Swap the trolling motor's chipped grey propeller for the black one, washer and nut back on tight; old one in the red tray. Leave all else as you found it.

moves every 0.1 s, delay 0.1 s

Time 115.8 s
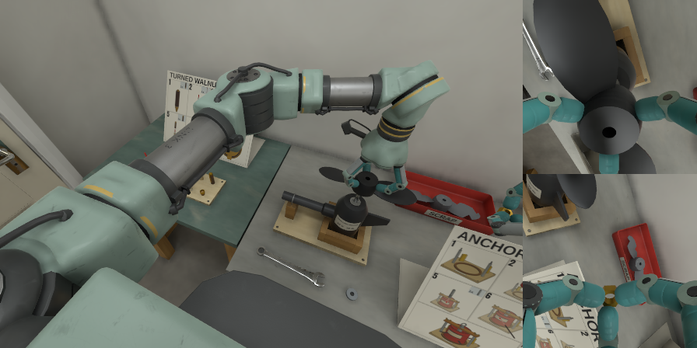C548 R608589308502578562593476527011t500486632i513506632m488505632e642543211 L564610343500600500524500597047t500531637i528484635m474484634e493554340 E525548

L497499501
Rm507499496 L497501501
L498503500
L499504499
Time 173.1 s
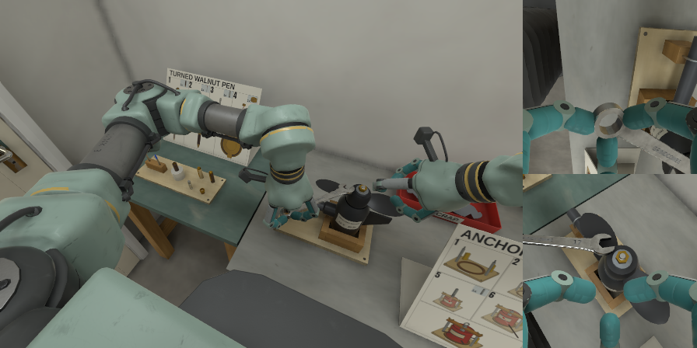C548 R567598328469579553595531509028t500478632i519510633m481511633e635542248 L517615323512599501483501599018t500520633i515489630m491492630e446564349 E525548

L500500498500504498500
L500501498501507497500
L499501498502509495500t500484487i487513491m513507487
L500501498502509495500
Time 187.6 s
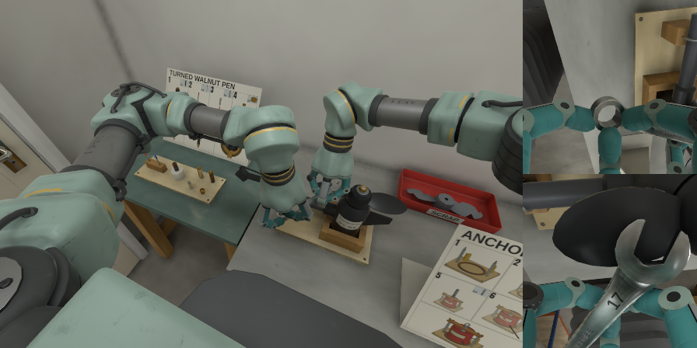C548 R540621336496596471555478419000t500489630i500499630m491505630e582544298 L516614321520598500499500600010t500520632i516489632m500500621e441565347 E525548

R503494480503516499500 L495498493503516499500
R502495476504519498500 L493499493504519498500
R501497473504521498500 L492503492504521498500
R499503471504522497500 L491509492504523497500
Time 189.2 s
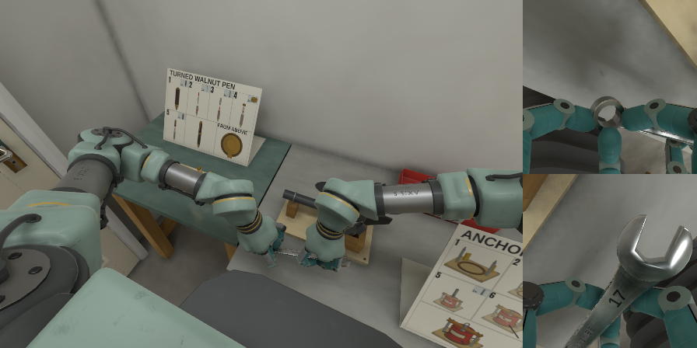C548 R536652309497600490479490403000t500489630i500499630m492505631e597561292 L508651315535594494567480571010t500520632i516489632m500500621e422583338 E525548

R501535499 L500538498
R501532499 L500534498501500499500
R501528499 L500529498
R501523498 L500523499e503511496
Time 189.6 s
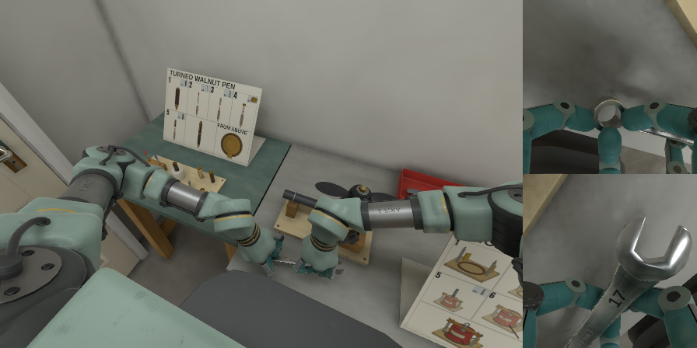C548 R536665310499600492478492403000t500489630i500499630m492505631e594570292 L507663315537593495567477571010t500520632i516489632m500500621e420591334 E525548

R501517499 L501518499e504507498
R500511499 L500512499
R500506499 L500507498
L500503498
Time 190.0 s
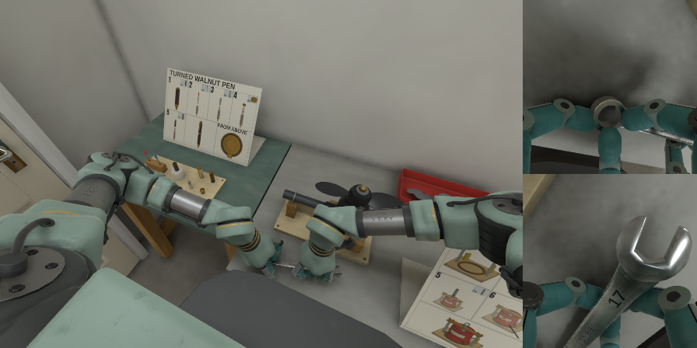C548 R536671310500600492478492403000t500489630i500499630m492505631e592576291 L508670315537593496567477571010t500520632i516489632m500500621e421594332 E525548

Rt500509494
hold
hold
R501499499t500507496i491495491m512493491 Lt500491495i493509495
Rt500497501i503503498m501499497 Lt500499500i499501500
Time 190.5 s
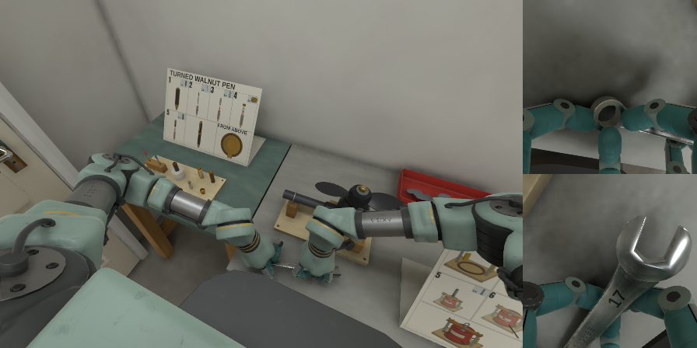C548 R536672310500600492478492403000t500489630i500499630m492505631e592576291 L507670315537593496567477571010t500520632i516489632m500500621e421595332 E525548

Rt500486502i519512502m487507501 Lt500501500i501500500m499499500
Rt500481503i524515502m481511502 Lt500503500i503499500m497498501
Rt500482503i521513503 Lt500504499i504499500m496498501
Rt500488501i513508501 Lt500507500i507497500m489494504
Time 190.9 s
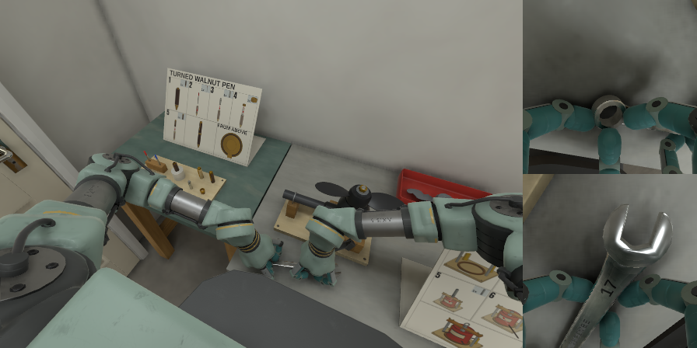C548 R536672310500600492479492403031t500473634i518510632m480512632e592577291 L507670315537593496567477571014t500522632i517488633m498499622e421595332 E525548

Rt500495500 Lt500507500i511495500m483491507
Rt500500499 Lt500504500i511495499m483490508
Rt500503499 Lt500501500i510496499m487493506
Rt500503499 Li508497500m492495504
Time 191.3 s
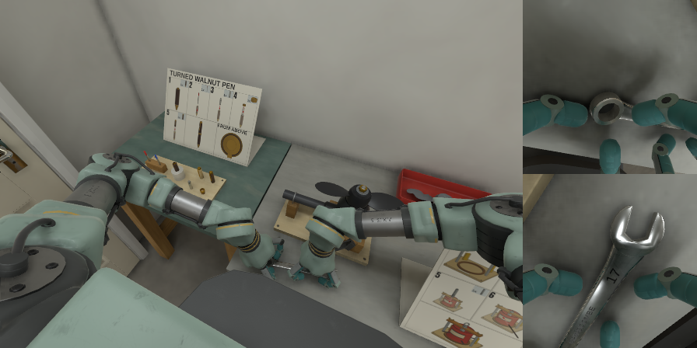C548 R536672310500600492479492403047t500467634i526515632m473516633e592576291 L508670315536593496567477571037t500529632i526484632m482490629e421595332 E525548

hold
Li504499502
Lm499499501
Li502500502
R500498498 Li501500502
R500488498 L500499500500497501500
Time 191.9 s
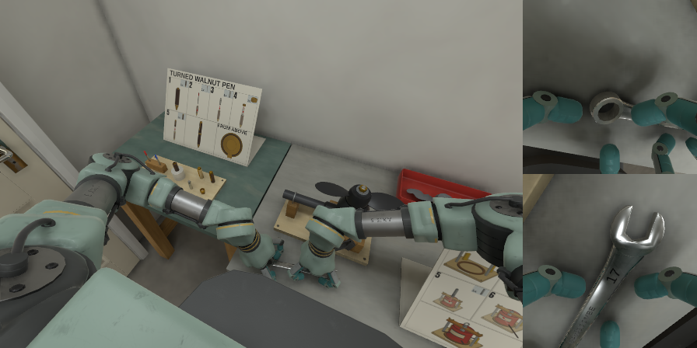C548 R536672310500600492479492403046t500469633i527516632m473516633e592577291 L508670315536593496567477571044t500528632i530484632m476486632e421595333 E525548

R500476498 L501498501499494504500i500500502
R502464500501499500500 L502498501498489509500i500500502
R505456501501497500500 L502499502497485513500i500500502
R513446505505486503500 L502500502497481516500i499500500
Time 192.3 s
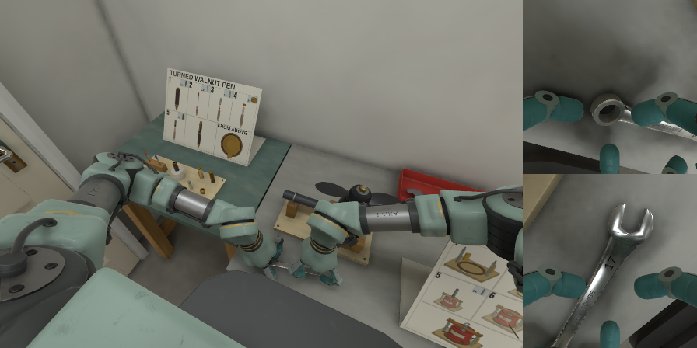C548 R536664310500600492479492403046t500469633i527516632m473516633e593572292 L507670315531595497563482576043t500528632i529484634m476486632e423595333 E525548

R521437509510474505500 L502500502497480517500i496501499
R527435512516461507500 L502500501498479517500i495502498
R529439512520453507500e541443473 L503500501499479517500i496502499
R528447511523448505500e540449468 L502501501500482515500
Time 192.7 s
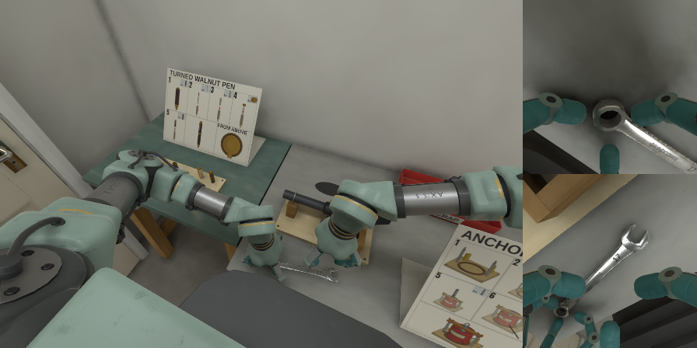C548 R541647312496600501502501400046t500469633i527516632m473516633e602557289 L507671316516599498548494587042t500528632i526485633m476486632e433596336 E525548

R526451511525447502500e539456464 L502502500501486512500
R525455511527448499500e535463462 L500504500501492507500
R525455511528449496500 L500506500
R526454511530450493500 L499504500500499501500
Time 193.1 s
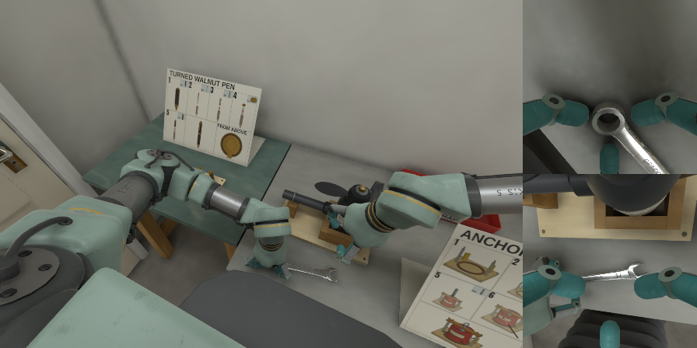C548 R551629318484595526562530427046t500469633i527516632m473516633e615541278 L507672317501600500532500595040t500528632i524486632m476486632e441597337 E525548

R527452512531451490500 L499503499
R529447514531455489500
R532443515529459488500e524472450
R530446515523471490500e518478457
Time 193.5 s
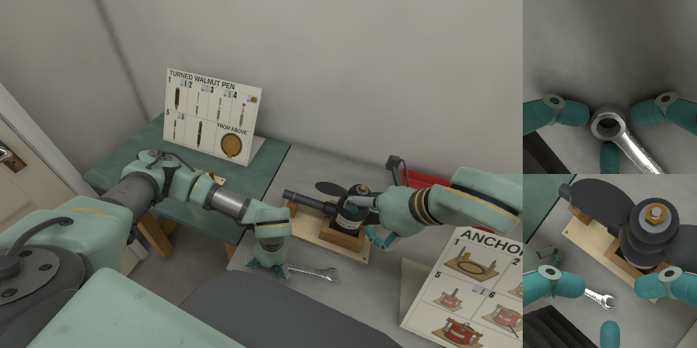C548 R560613323473585546591538483046t500469633i527516632m473516633e625530263 L507673317500600500532500595040t500528632i524486632m476486632e442597337 E525548

R524456512515482493500e514487467
R514472508e506493483
Re503498493 Lm499500501
hold
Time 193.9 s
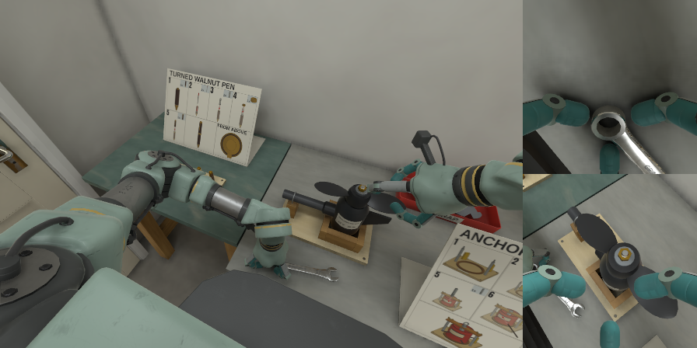C548 R567600328469579553595531508046t500469633i527516632m473516633e630524251 L507673318500600500532500595040t500528632i524486632m476486632e442598338 E525548

Li500499501
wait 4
R499500499 Lm498500501
Li501499501
hold
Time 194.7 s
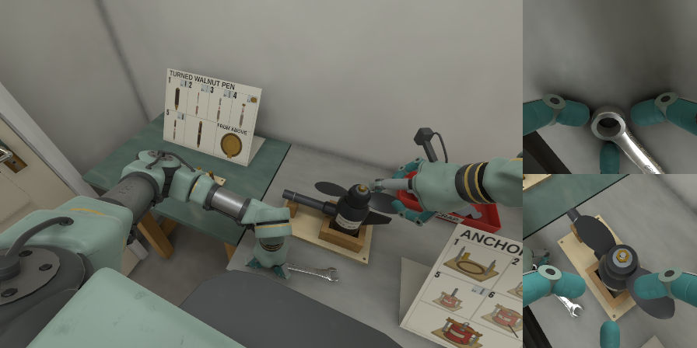C548 R567599328469579553595531509046t500469633i527516632m473516633e630524250 L507673317500600500532500595039t500528632i524486632m476486632e442597337 E525548

hold
Lt500497500i498501501m502501501
Lt500495500i496502500m504502500
hold
Lt500496500i496502500m504503500
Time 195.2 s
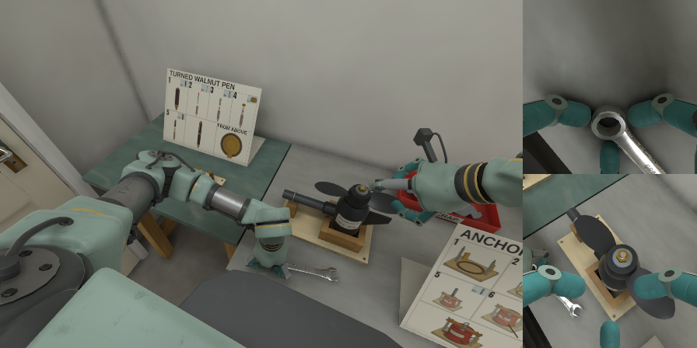C548 R567599328469579553595531509046t500469633i527516632m473516633e630524250 L507673317500600500532500595034t500525632i522487632m478487633e442597337 E525548

Li496502500m504502500
Lt500497500i496502500m504502500
Li499501500m504502500
Lt500500499i498502499m502502499
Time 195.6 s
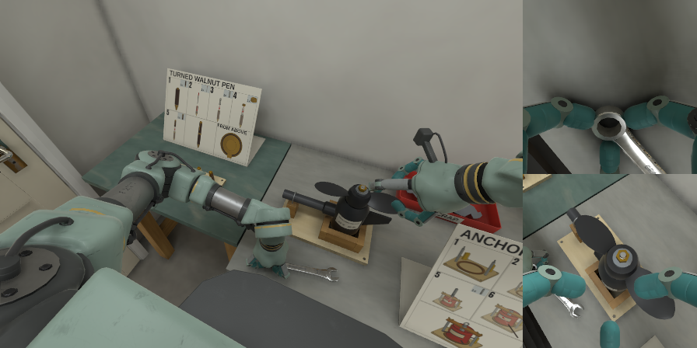C548 R567599328469579553595531509046t500469633i527516632m473516633e630524250 L507673317500600500532500595026t500522632i519489632m482489632e442597337 E525548

Lt500494496i490506493m510506493
Lt500488492i482510487m516510487
L500498499t500486491i481511485m517511486
L500490499i483510487m512510491
L500480499t500486491i484511487
